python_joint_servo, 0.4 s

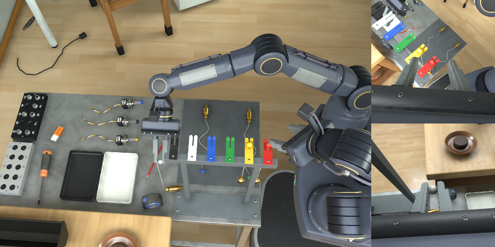R joints -21 66 -8 45 43 72 86, 603 143 263, -13 78 -61, 99 16 0, 14. L joints 13 -34 29 105 15 74 152, 279 118 518, 50 -40 -77, -62 -78 0, 50. Torso joints 541. Camera 370 551 1370, 15 -43 -89, -97 -24 -5
right.servo_j([-0.372, 1.156, -0.139, 0.781, 0.745, 1.252, 1.494])
right.gripper.move(0.014)
left.servo_j([0.231, -0.597, 0.511, 1.839, 0.256, 1.288, 2.654])
left.gripper.move(0.050)
torso.move(0.541)

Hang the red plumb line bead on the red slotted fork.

right.servo_j([-0.394, 1.077, -0.138, 0.823, 0.739, 1.273, 1.531])
right.gripper.move(0.000)
